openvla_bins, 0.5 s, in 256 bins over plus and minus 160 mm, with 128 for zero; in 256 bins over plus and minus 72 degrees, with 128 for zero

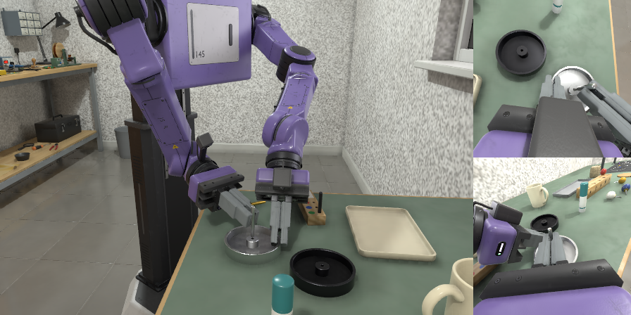R 21 102 641, 62 48 -62, -77 20 -61, 6. L 74 140 635, -11 90 -41, -99 -5 16, 5. Camera 357, -1 -95 -31

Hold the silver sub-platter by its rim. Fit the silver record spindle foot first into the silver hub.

128 133 130 128 128 128 0 128 128 128 128 128 128 0
